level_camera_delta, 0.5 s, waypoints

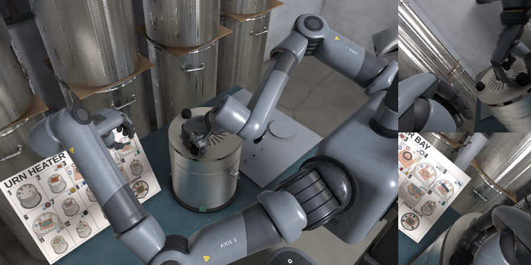R -10 705 645, 1 100 0, -67 0 75, 28, tips 15 24 124, 25 69 125, 6 68 124, -14 43 56. L -196 619 598, 18 94 30, -49 35 -80, 20, tips 17 -29 123, 25 -65 125, 6 -65 124, -14 -66 121. Base. Camera 991, 0 70 71, 100 0 0

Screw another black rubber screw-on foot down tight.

R500500498499382500509t501495500i500504500m500506500r500499506 L500500499500500500501t500501500i500500500m500500500r500500500 B500500499
